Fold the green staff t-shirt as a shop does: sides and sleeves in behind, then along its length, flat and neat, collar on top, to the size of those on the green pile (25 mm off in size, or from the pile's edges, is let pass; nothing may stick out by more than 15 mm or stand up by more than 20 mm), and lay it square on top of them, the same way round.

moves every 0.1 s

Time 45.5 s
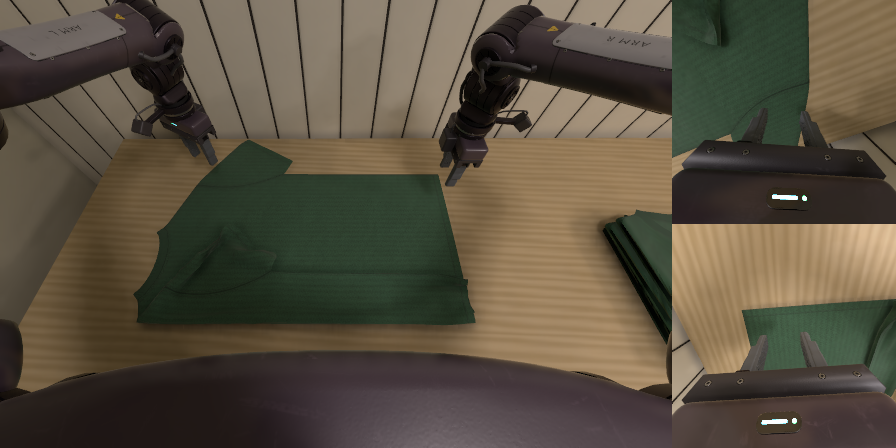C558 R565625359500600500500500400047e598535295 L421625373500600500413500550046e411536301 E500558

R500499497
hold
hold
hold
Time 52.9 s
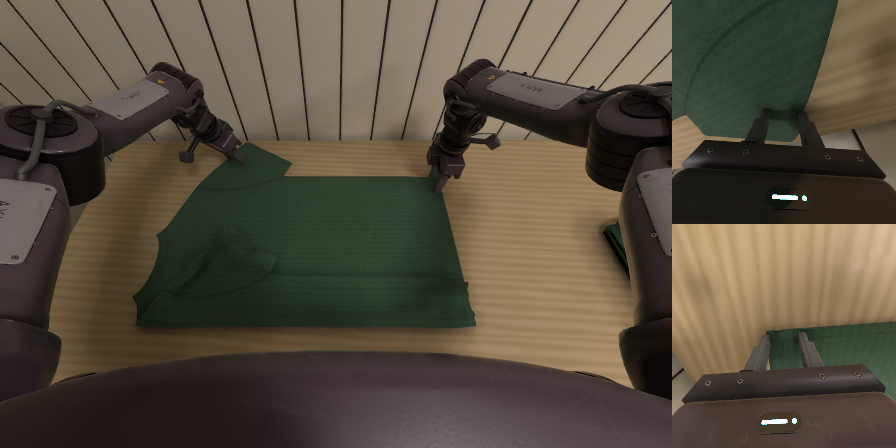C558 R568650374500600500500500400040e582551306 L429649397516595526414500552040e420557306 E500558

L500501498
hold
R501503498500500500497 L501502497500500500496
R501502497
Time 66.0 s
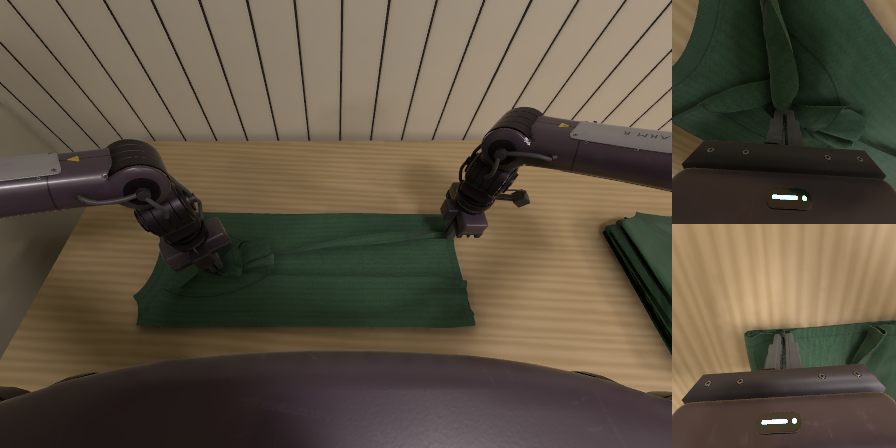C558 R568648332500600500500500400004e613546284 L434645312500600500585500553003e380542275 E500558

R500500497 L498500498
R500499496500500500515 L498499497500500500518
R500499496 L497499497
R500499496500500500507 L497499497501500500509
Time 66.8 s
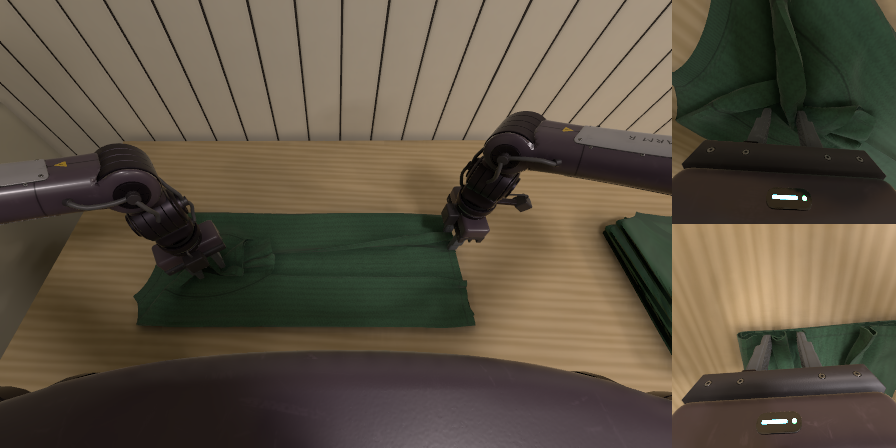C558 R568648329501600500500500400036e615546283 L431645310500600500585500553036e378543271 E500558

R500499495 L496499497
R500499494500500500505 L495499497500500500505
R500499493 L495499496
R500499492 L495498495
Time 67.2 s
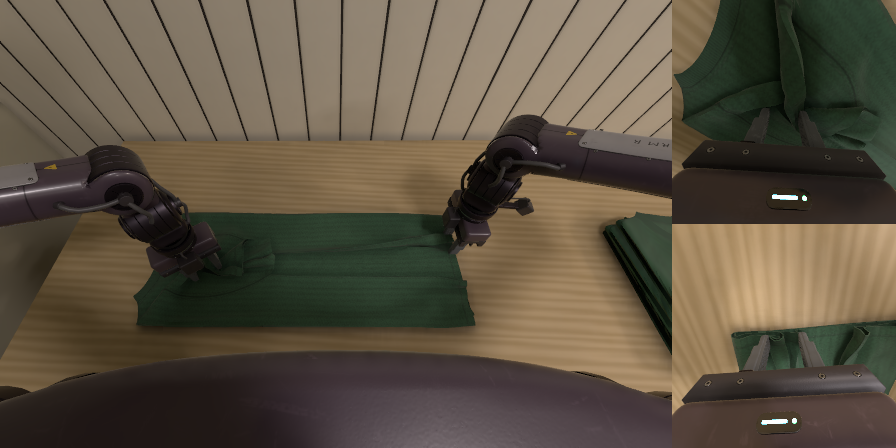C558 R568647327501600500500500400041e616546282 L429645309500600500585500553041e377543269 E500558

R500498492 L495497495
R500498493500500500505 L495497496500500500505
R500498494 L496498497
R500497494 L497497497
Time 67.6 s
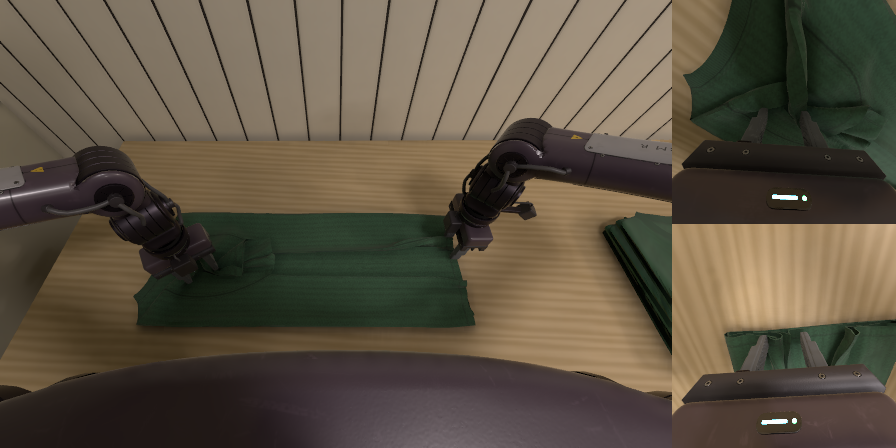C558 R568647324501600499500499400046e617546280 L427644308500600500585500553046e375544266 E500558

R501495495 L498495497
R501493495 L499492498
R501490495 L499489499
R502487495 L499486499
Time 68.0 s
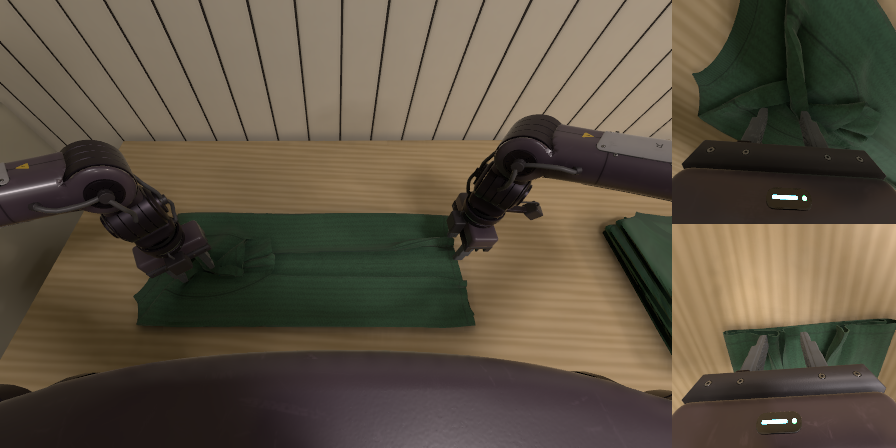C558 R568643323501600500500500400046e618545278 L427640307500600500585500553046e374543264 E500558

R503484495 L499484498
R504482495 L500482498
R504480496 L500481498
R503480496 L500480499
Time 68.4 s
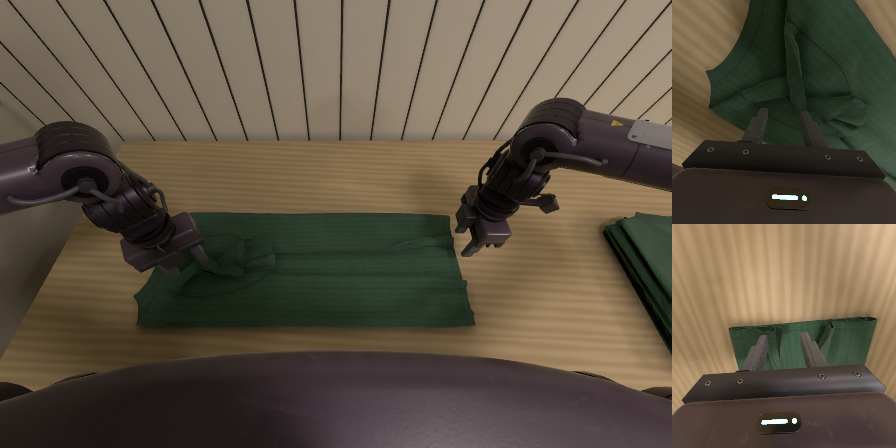C558 R569635321500600500500500400046e620543275 L427632307500600500585500553046e373542261 E500558

R504481496e503488494 L499481499
R504482496e501484495 L500482499
R503484497 L500485498e501494500
R502486497 L500487499
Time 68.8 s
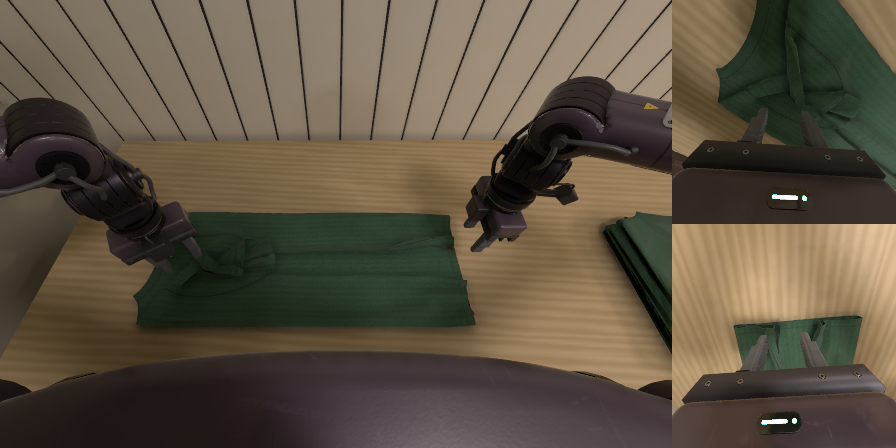C558 R571628320501600500500500400046e621538272 L426625307500600500585500553046e373541260 E500558

R502490498 L500490500
R501494499 L500494499
R501497499
L500499499
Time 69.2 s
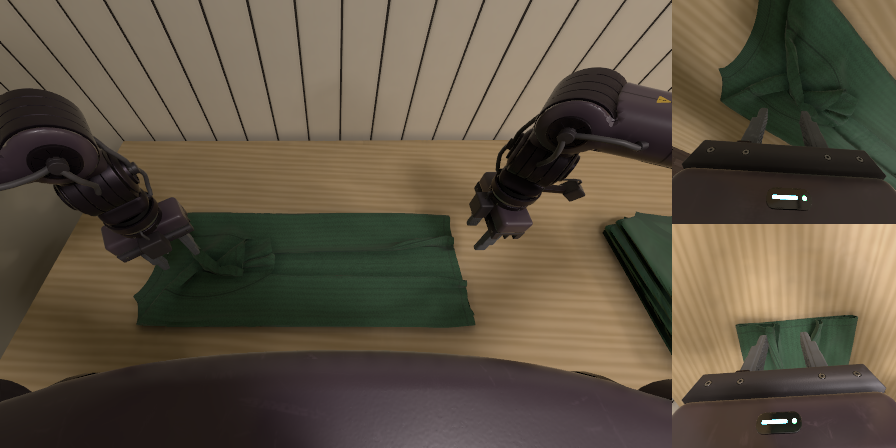C558 R571626320500600499500499400046e622538271 L426623307500600500585500553046e373540259 E500558

hold
hold
B500496500
B498486500
B497472499
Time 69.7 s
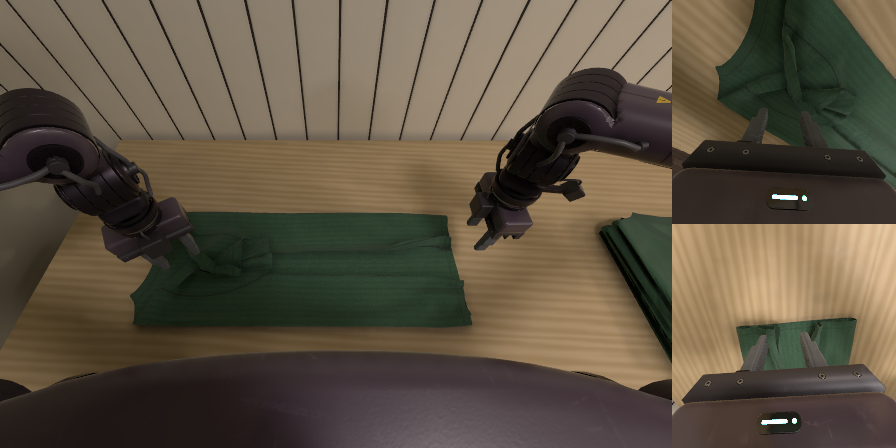C558 R572625320501600499500499400046e622538271 L427624307501600500585500553046e374540259 E500558

B496460499
B495450499
B494445499
B494446498
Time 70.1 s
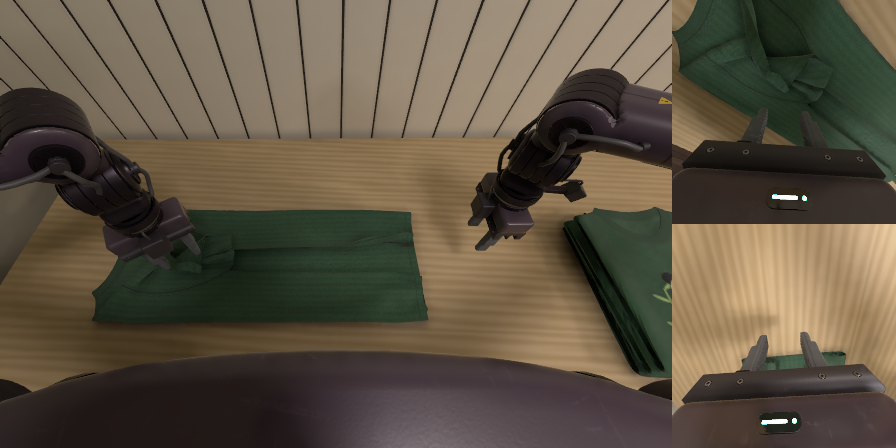C558 R572626320500600499499499400046e618538271 L426623307500600500585500553046e369539260 E500558

B494452499
B495461499
B497473499
B499487499
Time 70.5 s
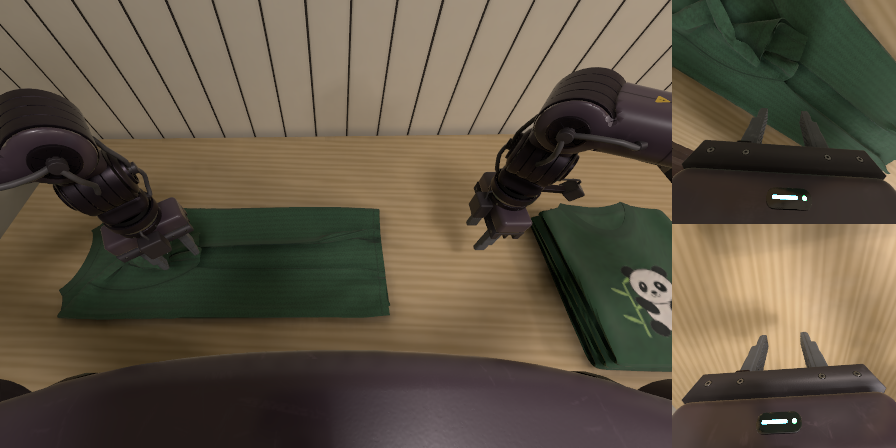C558 R570626320500600500500500400046e619538271 L425623307500600500585500553046e370540259 E500558

hold
hold
hold
hold
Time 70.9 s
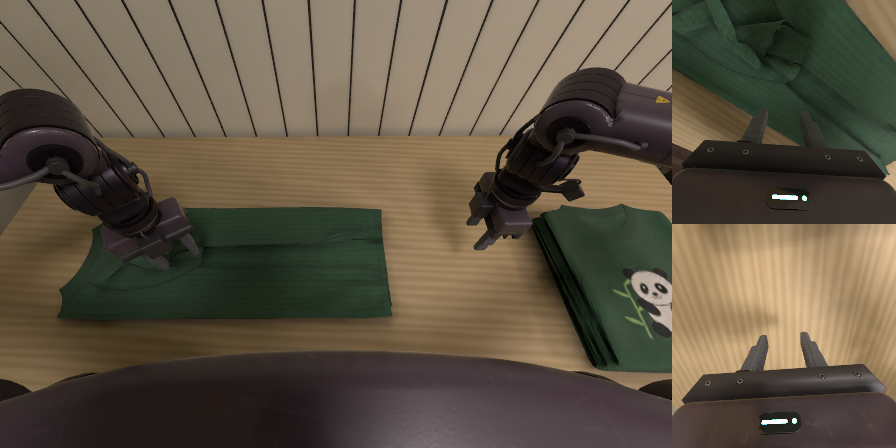C558 R572625320501600499500499400046e623538271 L427623307500600500585500553046e374540259 E500558

hold
hold
hold
hold
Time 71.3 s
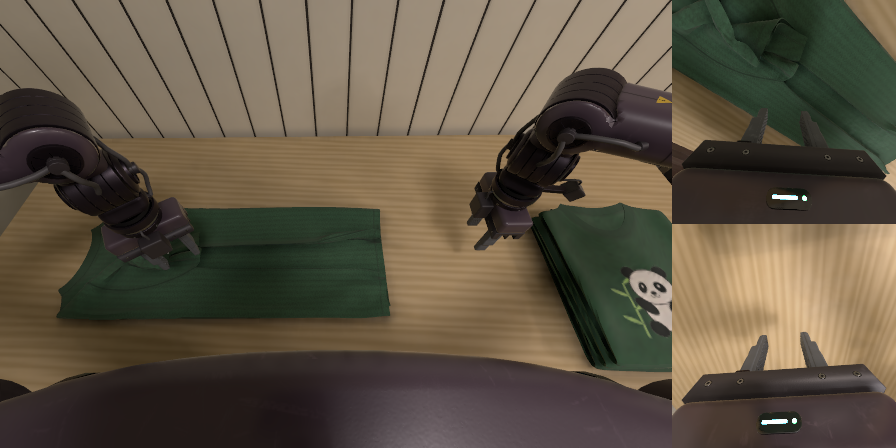C558 R571626320500600499500499400046e622538271 L426623307500600500585500553046e373540259 E500558

R498499498500499500500 L501500501
R497499496500497500500e498496502 L505500503500501500500
R495500494500495500500e497493503 L509499507500502500500
R492500491500494500500e497493503 L512499510500502500500
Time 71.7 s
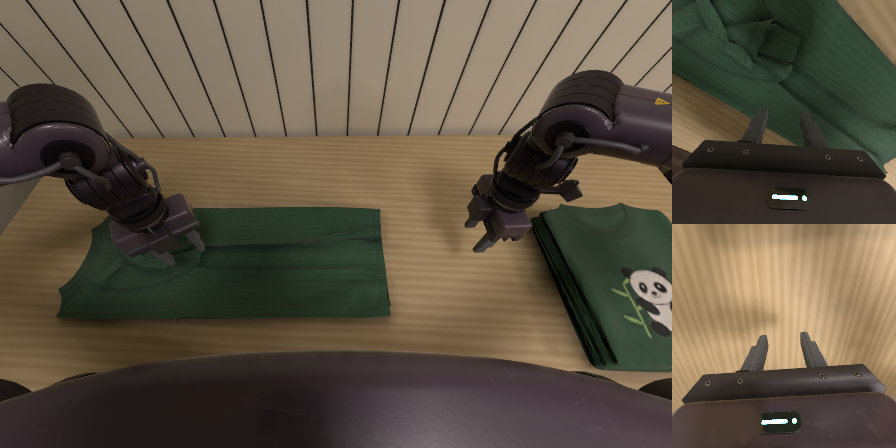C558 R570626318501600499505499400046e621536271 L429623309500600500586500552046e374538263 E500558

R489500489500492500500 L516500513500503500500
R488500488500489500500 L519500516500504500500
R486500487500488500500 L521500518500504500500e518488529
R485500486500487500500 L524500519501504500500e521483529
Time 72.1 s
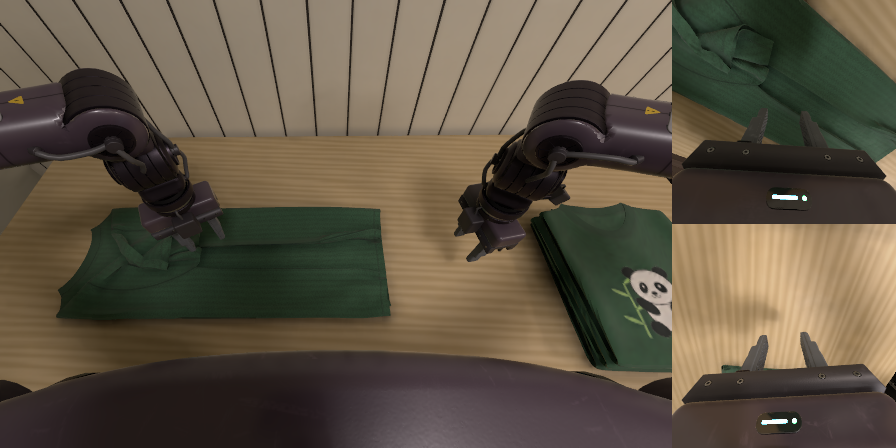C558 R564626313501600499521499402046e620535272 L438623317500600499588500547046e380534273 E500558

R484500484500486501500 L525500520501505500500e524484529
R483500484500486501497 L526500520500505500497
R482500485500485500497 L527500520500505500500
R482500485500485500500 L528500520501505499497
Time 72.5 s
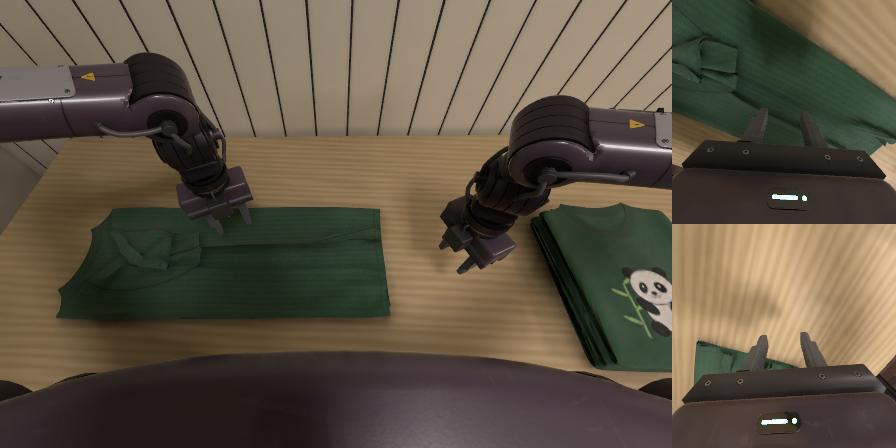C558 R556626307501600500543499410046e618534275 L450624326500600500592500540046e391529286 E500558

R482500486500485500500 L527500518501505499500
R483500487501486500500 L527500516500505500500
R484500488500486501500 L527500513500505500500
R486501490500487501500 L526501511500505500500
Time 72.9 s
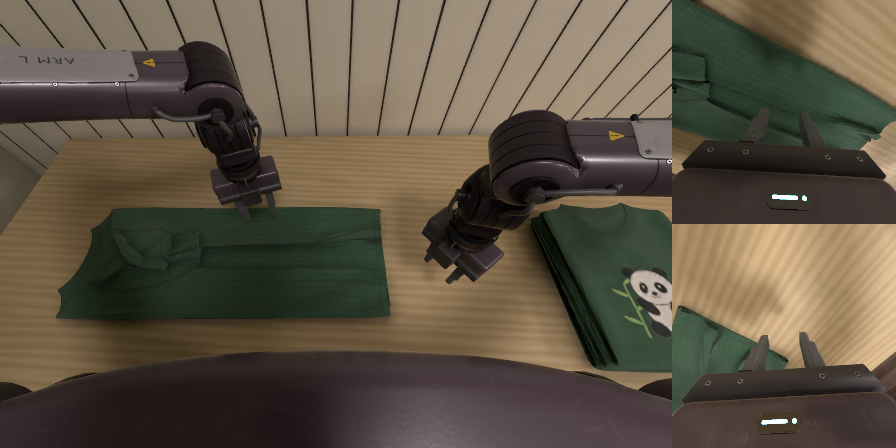C558 R549626301500600500562500421043e615533280 L462624333500600499595500532043e402529295 E500558

R486501492500488500500 L525501509501505500500
R485502493500488500500 L525502507501504500500e524499514
R485503493500487500500 L527504506500504500500e526500514
R485504493500486500500 L529505506500505500500e528503514
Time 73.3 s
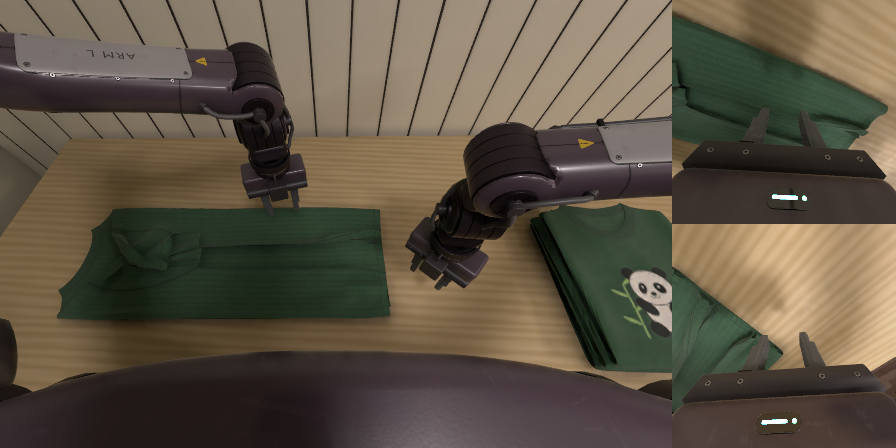C558 R543628299500600500576500435043e610532285 L474626337499600499597501526043e413529301 E500558

R485505493500486500500 L531506506500505499500e529505513
R485506493500486500500 L533507506500505499500
R484507493500485500500 L533508506501506500500
R484507493500485500500e483498514 L534509506501506500500
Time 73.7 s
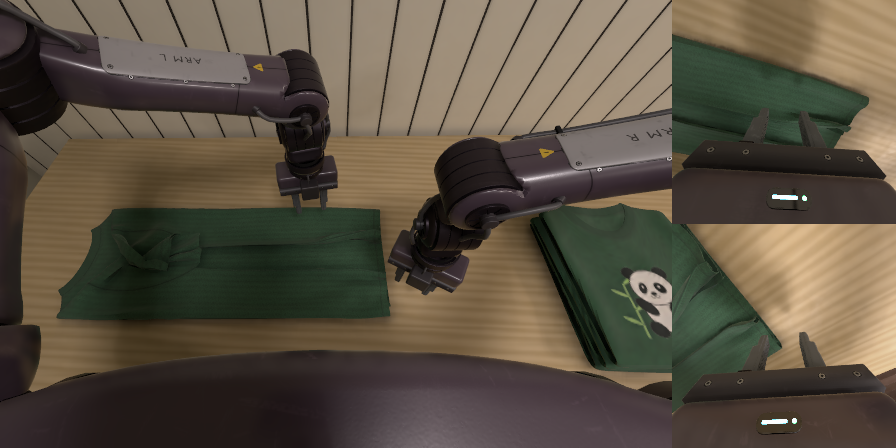C558 R536631296500600500589500454043e603532292 L488629340500600500598500517043e426531307 E500558

R484507494500485500500 L534509506500505500500
R484507494500486500500 L533509504500505500500
R484508494500486501500 L532509504501505499500
R485508494500487501500 L531510504501505499500
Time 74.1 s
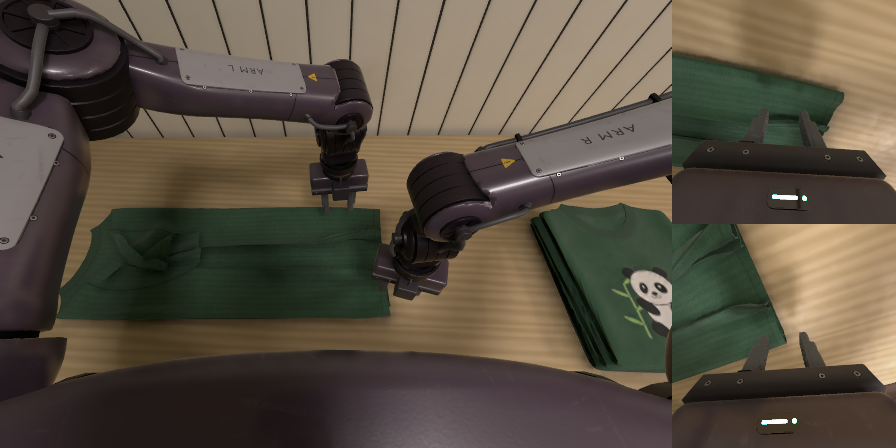C558 R529635294500600500597500474043e595532297 L503634343500600500600500510043e441535309 E500558

R487507495500488500500 L529509504500504500500
R488507495500488500500 L526508503500504500500
R489507496501489500500 L524508503501504500500
R489506496501491500500 L521507503501504500500
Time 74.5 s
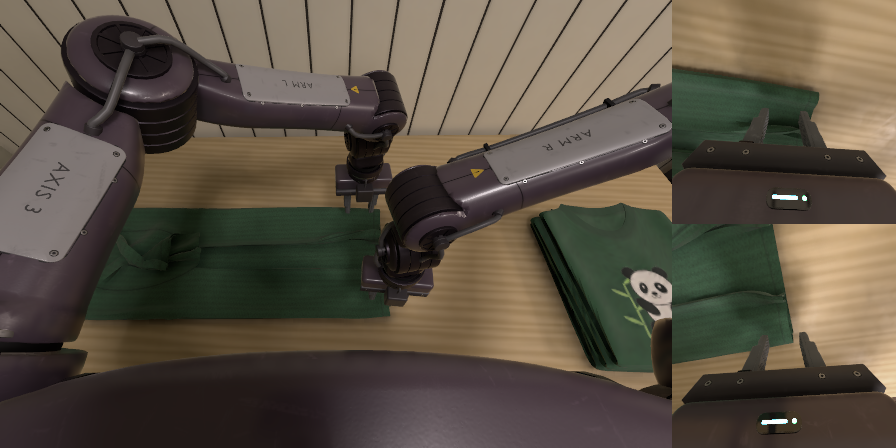C558 R524638292500600500600500491043e589534301 L515638344500600500600500503043e454539309 E500558

R491505496500493500500 L517505501
R493503497500494500500 L514504501500502499500
R495502498500495500500 L509503501
R496501499500497500500 L505502500500501500500
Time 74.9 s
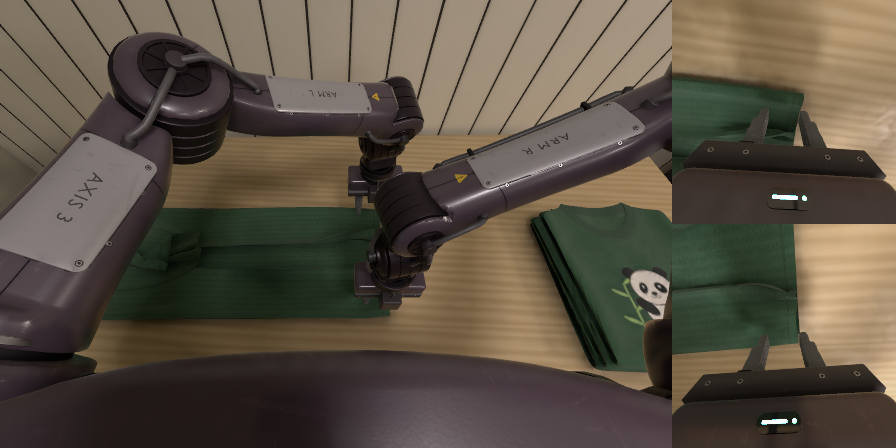C558 R521639291500600500600500500043e585535304 L521640345500600500600500501043e462542308 E500558

L502500499
R499500499
hold
L499499499
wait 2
R499499499 L498499498
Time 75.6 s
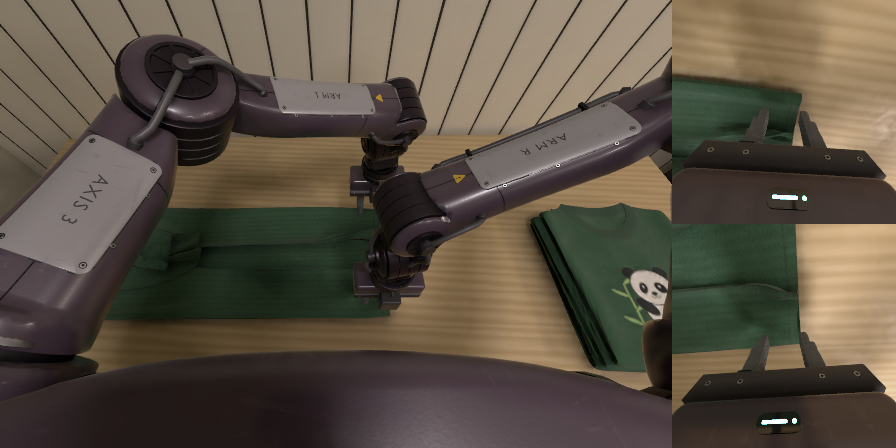C558 R521640291500600500600500500043e584536304 L521640345500600500600500500043e463542308 E500558

R498499499
hold
hold
hold
R499501499 L499501499
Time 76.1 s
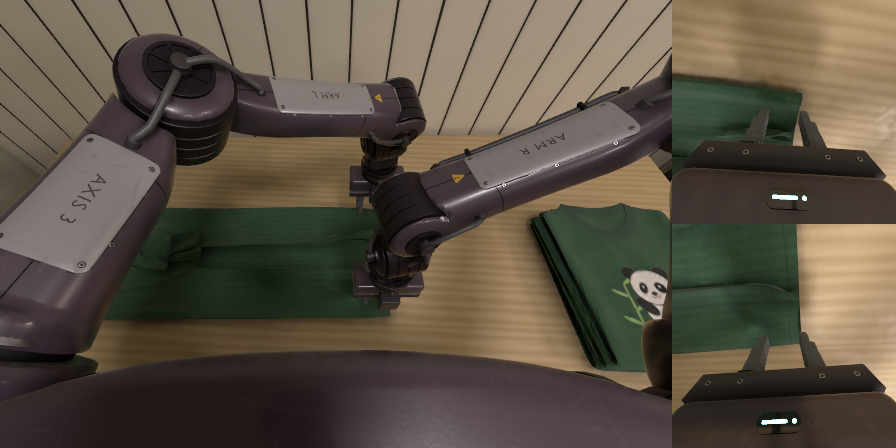C558 R521640291500600500600500500043e584536304 L521640345500600500600500500043e463542308 E500558

R499503499 L499503499
R499506499 L498506498
R498509499 L498508499
R498511499 L498510499
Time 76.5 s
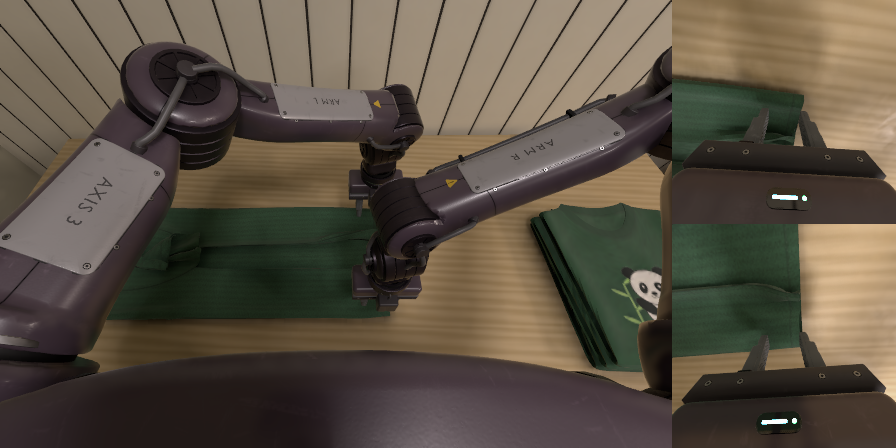C558 R521643291500600500600500500043e583538305 L521643345500600500600500500043e463543308 E500558

R498511499 L498511499
R498510499 L498510499
R498509499e496504502 L498509499
R499507499 L498507498501500499497
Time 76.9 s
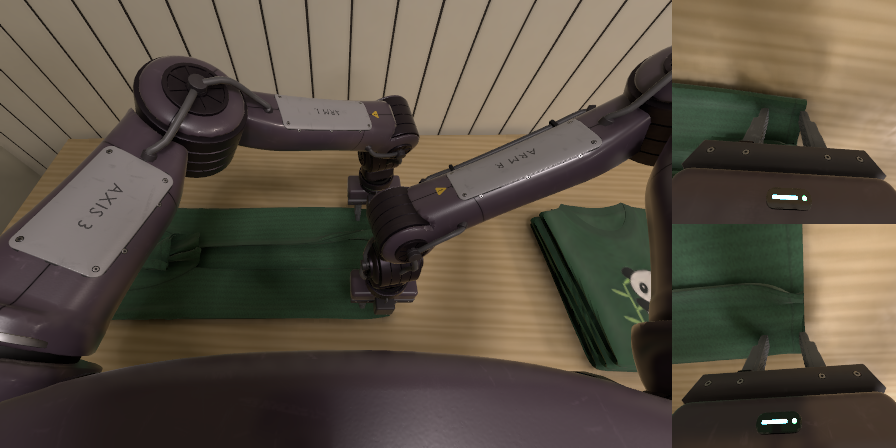C558 R520648291500600500600500500043e582540305 L520648345500600500600500500043e463546308 E500558

R499504499500500500497 L499504498501500499496
R499502499500500500508 L499501499500500500508
R499500499
L499500499500500500503
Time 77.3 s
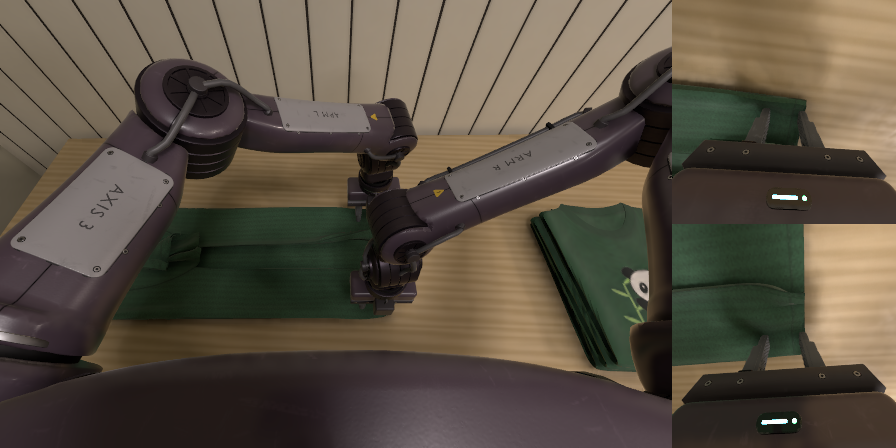C558 R520649291500600500600500500040e581541306 L520648345500600500600500500040e463547308 E500558

R499499499500500500490
hold
hold
hold
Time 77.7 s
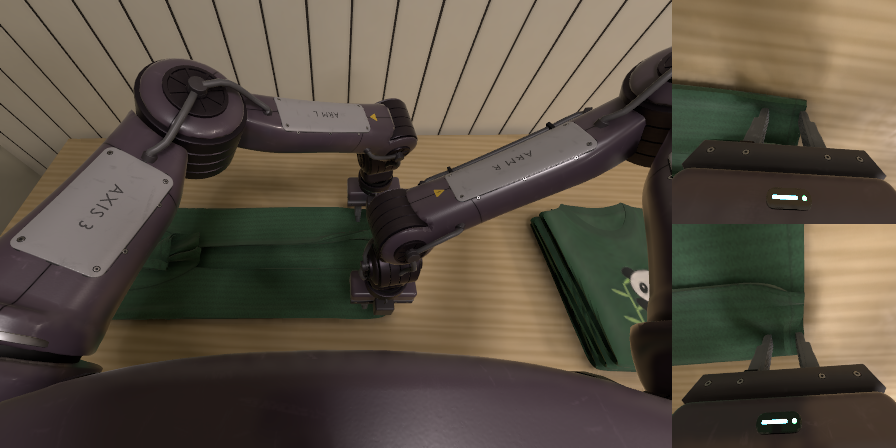C558 R520648291500600500600500500033e581541306 L520649345500600500600500500042e463547308 E500558

R499500499500500499510
hold
hold
hold
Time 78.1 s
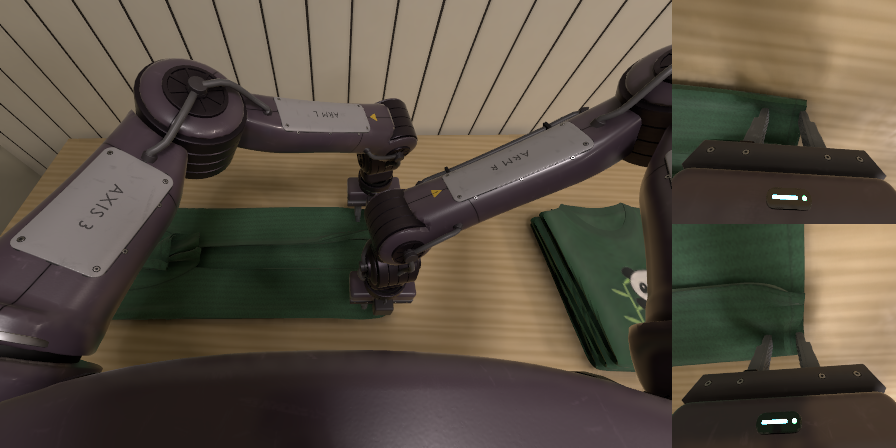C558 R520649291501600500600499500041e581541306 L520649345500600500600500500042e463547308 E500558

hold
hold
R499501499 L499501499
R499502499
R500502499 L499501499
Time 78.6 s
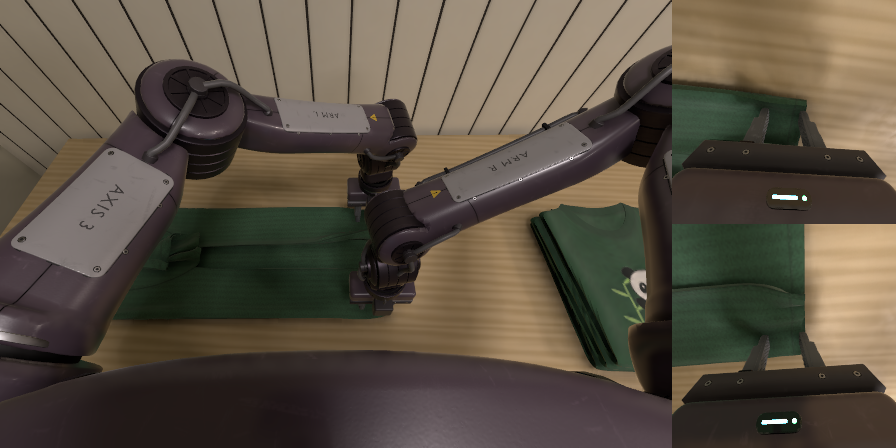C558 R520649291500600500600500500042e581541306 L520649345500600500600500500042e463547308 E500558

R500503499 L499501499
L499502499
hold
hold
hold
hold
L499502499
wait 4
R500502499500500500496 L499501499500500500494
hold
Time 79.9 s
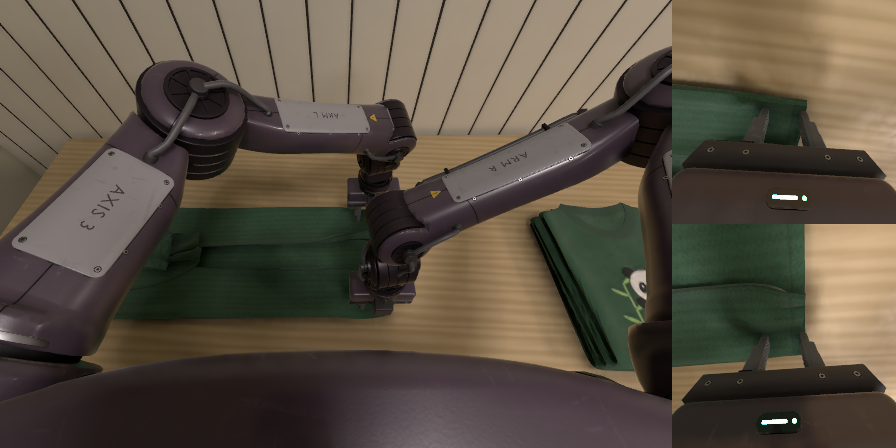C558 R520649292500600500600500500042e581542306 L520649346500600500600500500042e463548308 E500558

R500502499500500500494 L499502499
hold
hold
hold
hold
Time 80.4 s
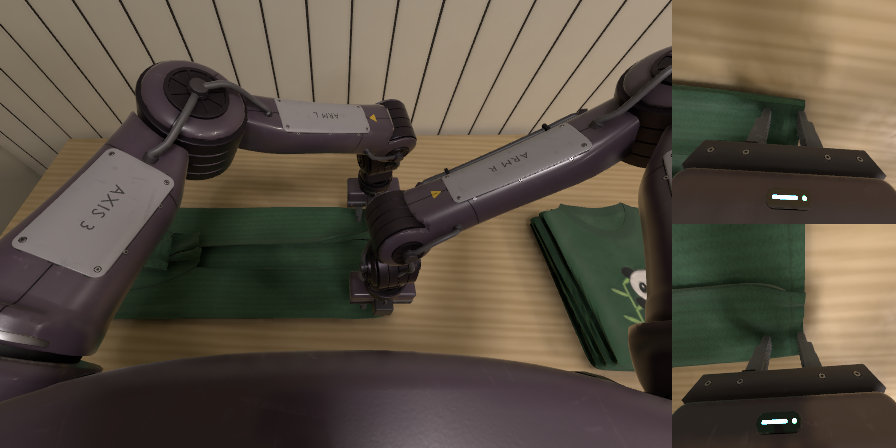C558 R520649292500600500600500500037e581542306 L520649346501600500600499500037e463548308 E500558

R499502499500500500497 L498502498500500500497
R498502499500500500492 L497502499500500500492
R497503499 L497502499
R497502499500500500497 L496502499500500501497
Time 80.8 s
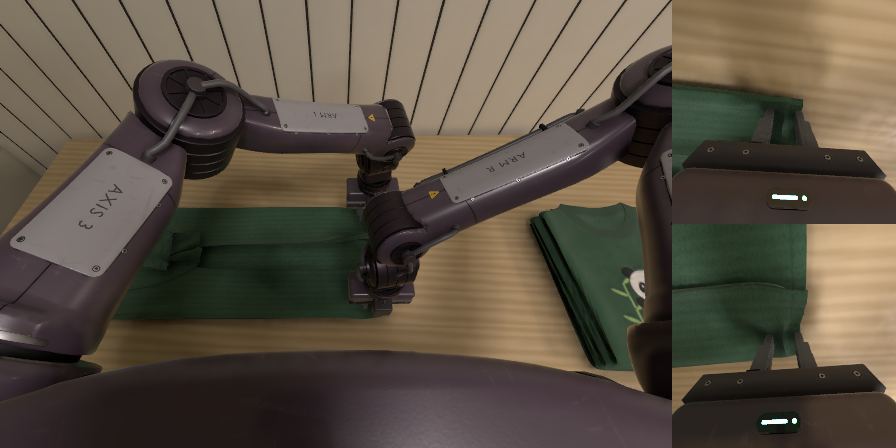C558 R520649292500600501600500500027e580542307 L520649346501600500600499500027e463547309 E500558

R496502499 L496502499
R496502500499500500495 L496502499500500500495
R496502499 L495502499
R497502499500500500497 L495502499500500500496
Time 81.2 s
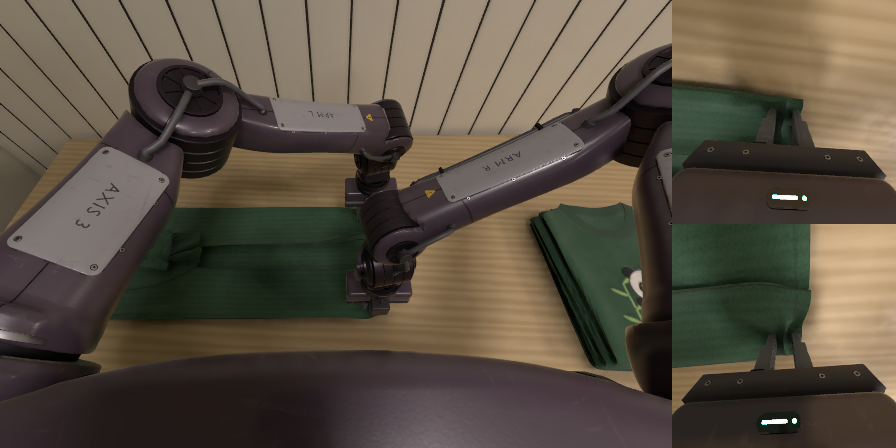C558 R519649292501600500600499500019e579542307 L519649346501600500600499500019e462547309 E500558

R496502499 L495502499
R497502499500500500494 L496502499500500501496
R496503499 L496502499
R497502499500500500497 L496502499500500500495
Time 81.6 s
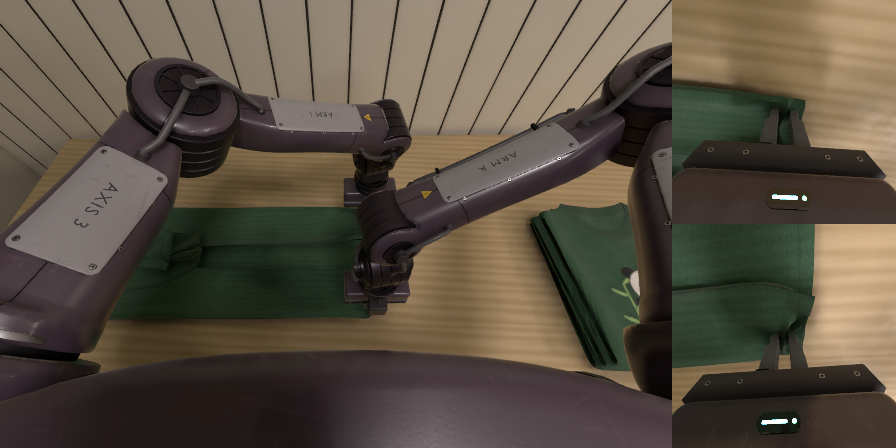C558 R517649292500600500600500500011e578542307 L518649346500600500600500500011e461547309 E500558

R497502499 L495502499
R497503499500500500489 L495502499500500500489
R496502499 L495502499
R496502499 L496502499
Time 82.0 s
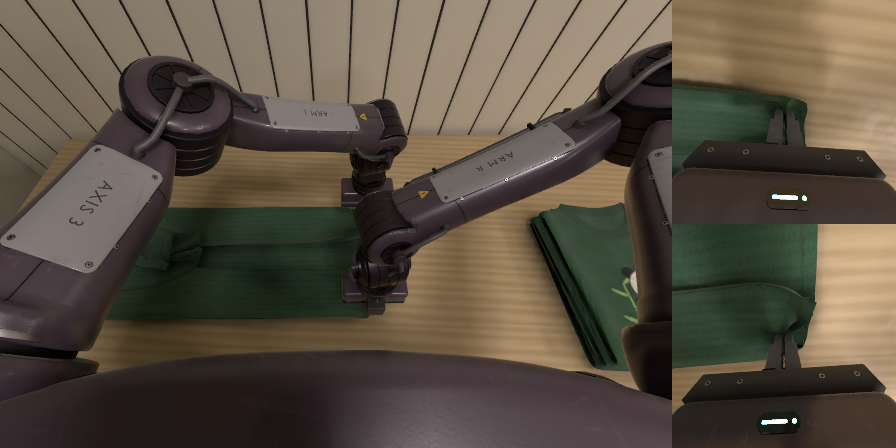C558 R517649292501600500600499500002e577542308 L517649346501600500600499500003e460547309 E500558

L496502499
R496502498 L496502499
L496502499
hold
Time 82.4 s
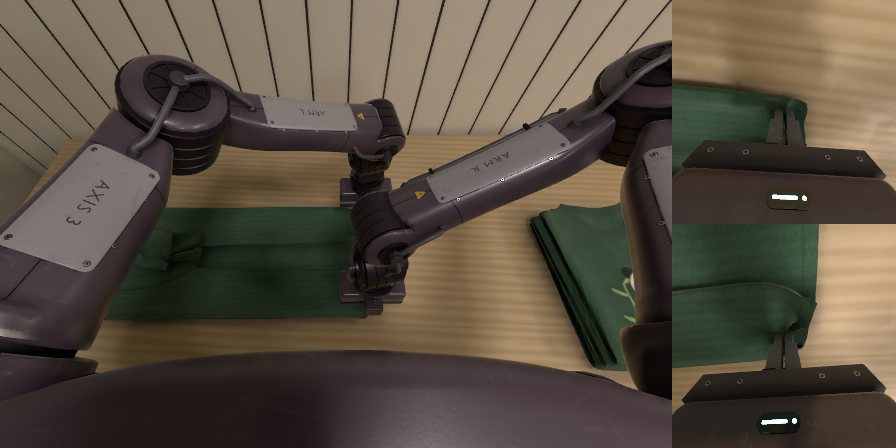C558 R516649292501600501600499500002e576542308 L516649346501600500600499500003e459547309 E500558

hold
hold
R499503499
hold
L498503499
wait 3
R498502499500500500510 L498502499500500500510
L498502499500500500509
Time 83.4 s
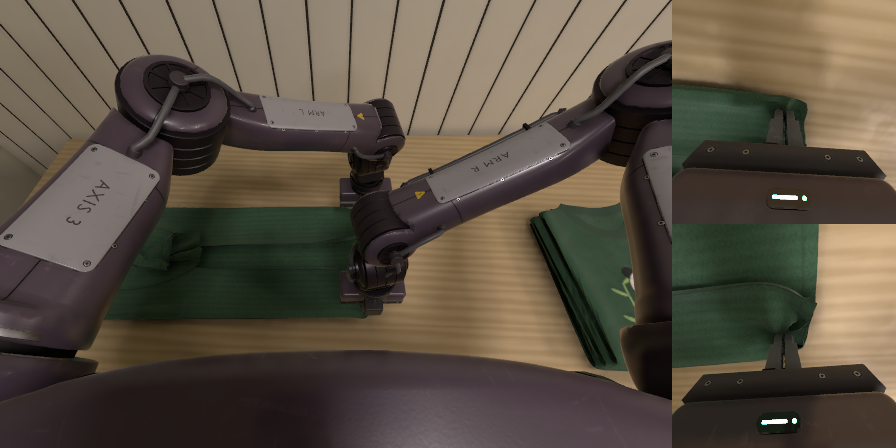C558 R516649292501600501600499500002e576542308 L516649346501600500600499500003e459547309 E500558

R499501499 L498501499
R499501499
L499501498500500500497
hold
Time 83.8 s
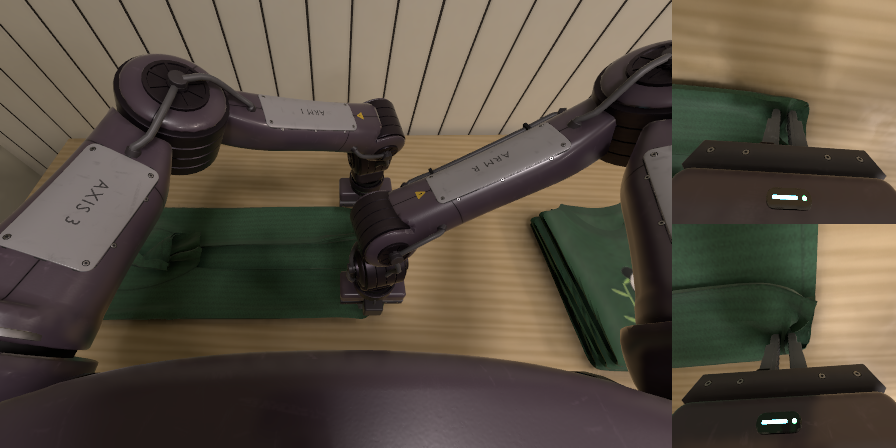C558 R516649292500600501600500500012e576542308 L516649346501600500600499500010e459547309 E500558

R499502499
L499500499
R500501499499500500507 L499500499500500500509
R501500499 L501501498
R503501499500500500514 L502501498500500500516
R503501499 L503500499
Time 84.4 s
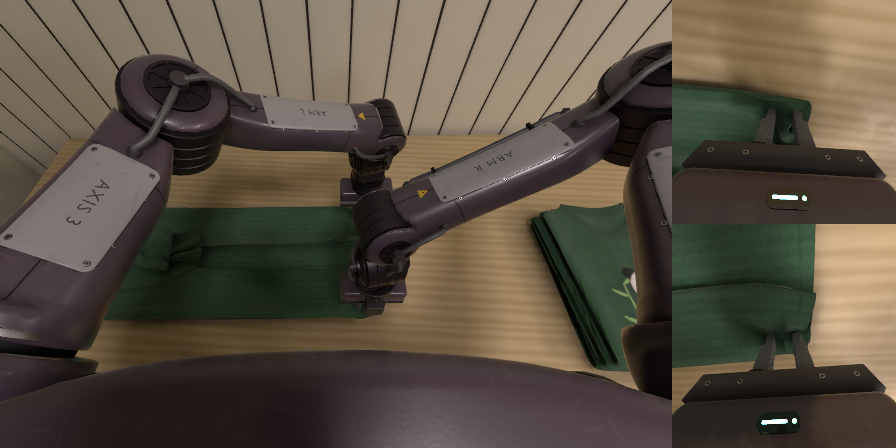C558 R517649292500600500600500500026e577542307 L517649345501600500600499500026e459547309 E500558

R503500499500500500507 L503500499500500500507
R504501499 L503501498
R504501498500500500507 L503501499500500500507
R503501498 L503500499
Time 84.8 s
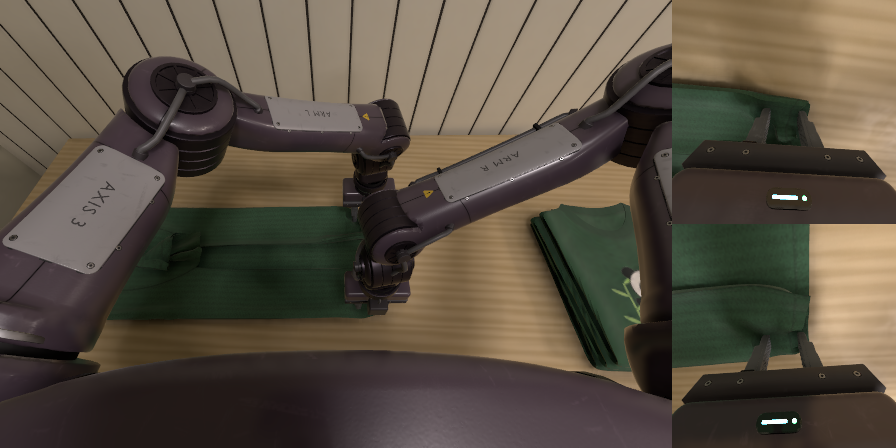C558 R518649292500600500600500500039e579542307 L518649345500600500600500500040e461547309 E500558

R503501499500500500507 L503500499500500500506
R503501499 L503500499
R503501499 L503500499
R504501499 L503500499
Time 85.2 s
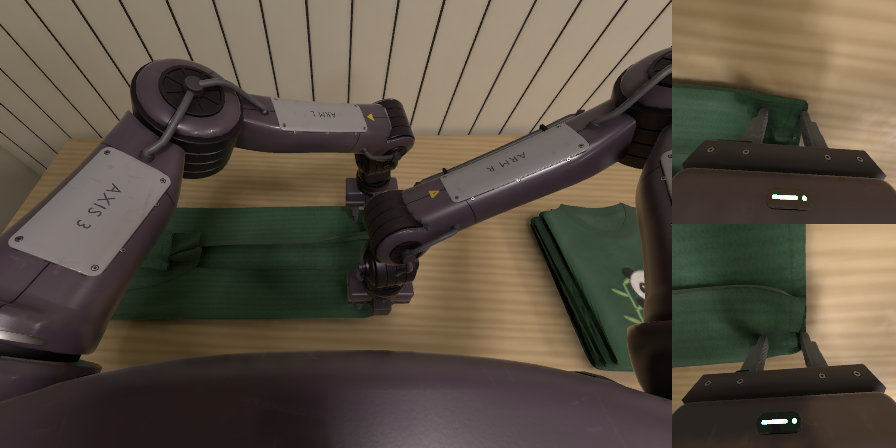C558 R519649292500600500600500500046e581542306 L520649345500600500600500500045e463547308 E500558

L503500498
R502500499
L500500499
R500501499
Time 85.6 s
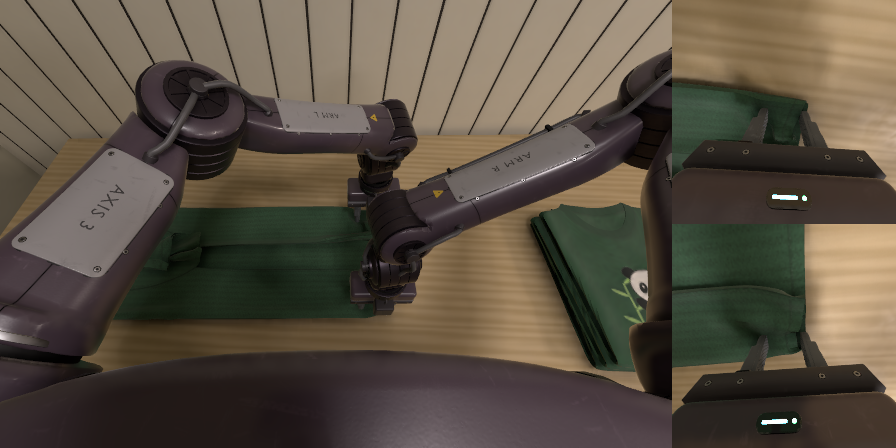C558 R520649291500600500600500500046e582542306 L520649345500600500600500500045e463547308 E500558

hold
hold
R500499499 L500499499
R500497498 L500497499
R500494498 L500495500
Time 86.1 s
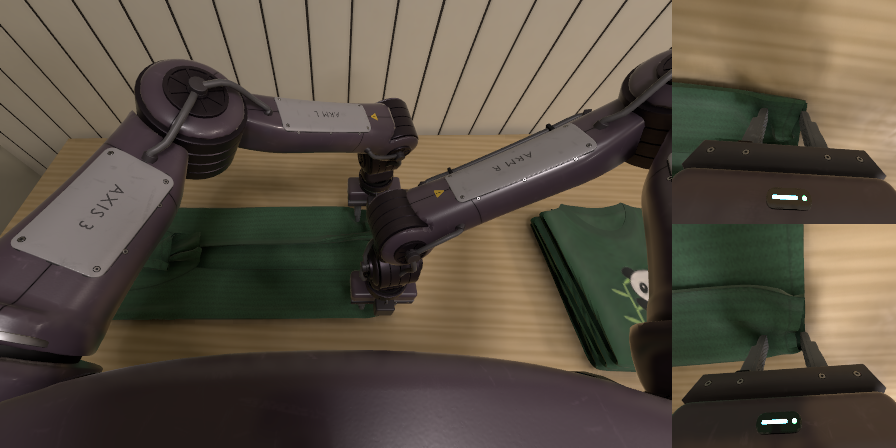C558 R520648291500600500600500500046e582542306 L521648345500600500600500500046e463547308 E500558

R500492498 L500493500
R500492498 L500492500
R499493498 L499493500
R499495497 L498495501
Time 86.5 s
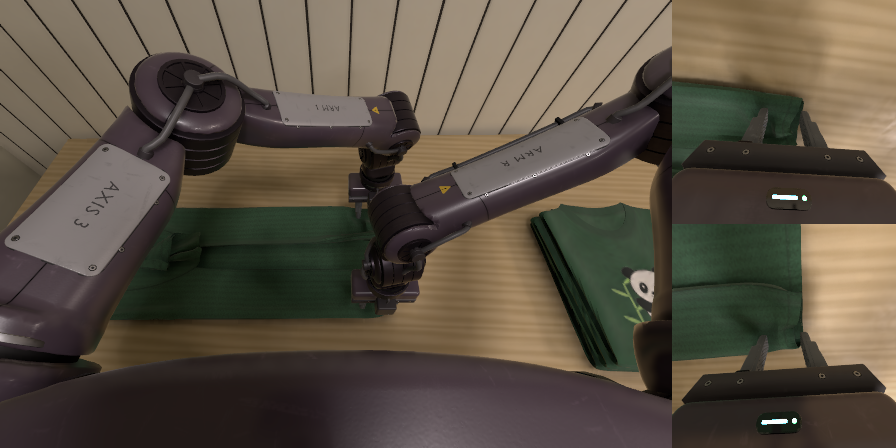C558 R521645291500600500600500500046e582540305 L521645346500600500600500500046e463546308 E500558

R499496496 L498496502
R499496494 L498496504
R498497493 L498496505
R498497493 L498497505
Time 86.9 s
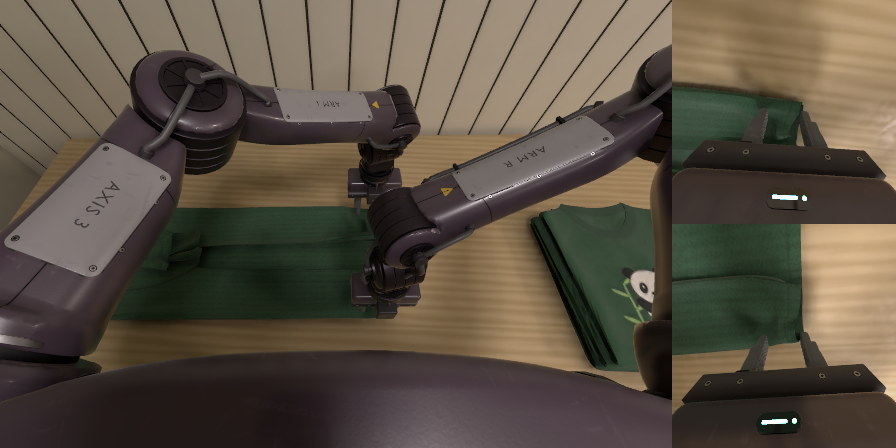C558 R520644288500600500600500500046e582539305 L520644348500600500600500500046e464545308 E500558

R498498493 L499498504
R499498494 L499498503
R499499495 L498498501
hold
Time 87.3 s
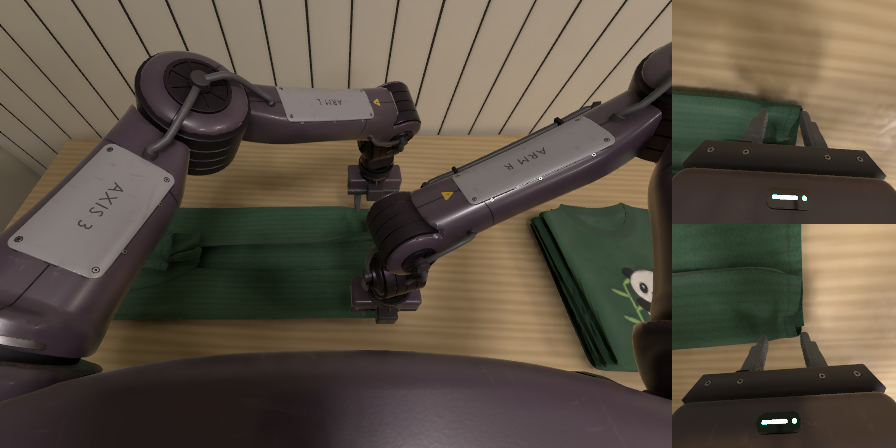C558 R520643286500600500600500500046e581539305 L520643350500600500600500500046e465545307 E500558

hold
hold
R499500499 L499500499
R499501500500500500497 L499502500500500500497
R498503500 L499503499
